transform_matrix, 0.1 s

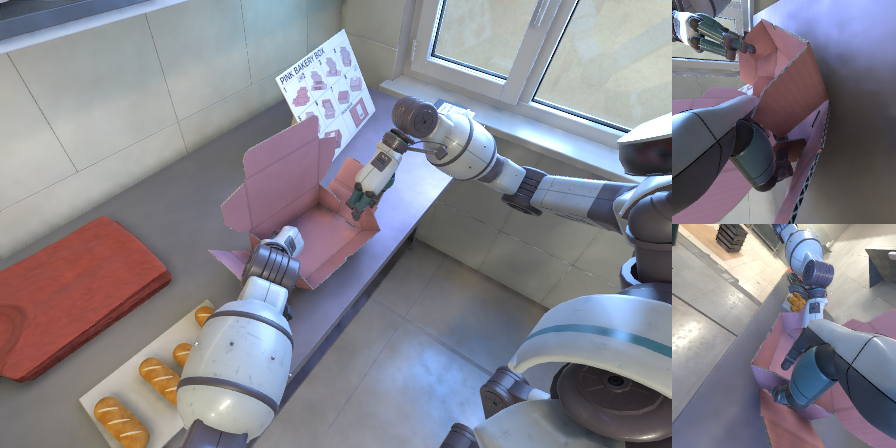R 648 -22 81, 16 12 -98, -10 99 11, 19, tips 22 29 153, 23 83 155, 9 54 93. L 741 218 40, 76 12 -64, -12 99 4, 0, tips 25 -45 133, 30 -64 135, 9 -56 78. Camera 237 505 738, 47 -49 -73, -69 -72 4
right matrix: -0.982 -0.103 0.158 0.648 -0.084 0.989 0.121 -0.022 -0.168 0.105 -0.980 0.081; gripper: 0.019; thumb: 0.022 0.029 0.153; index: 0.023 0.083 0.155; middle: 0.009 0.054 0.093
left matrix: -0.640 -0.121 0.759 0.741 -0.050 0.992 0.116 0.218 -0.767 0.036 -0.641 0.040; gripper: 0.000; thumb: 0.025 -0.045 0.133; index: 0.030 -0.064 0.135; middle: 0.009 -0.056 0.078

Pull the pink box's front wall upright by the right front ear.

right matrix: -0.982 -0.103 0.157 0.648 -0.084 0.989 0.121 -0.022 -0.168 0.105 -0.980 0.080; gripper: 0.013; thumb: 0.022 0.033 0.153; index: 0.024 0.078 0.155
left matrix: -0.642 -0.120 0.757 0.740 -0.046 0.992 0.119 0.218 -0.765 0.041 -0.643 0.036; thumb: 0.027 -0.056 0.129; index: 0.030 -0.054 0.128
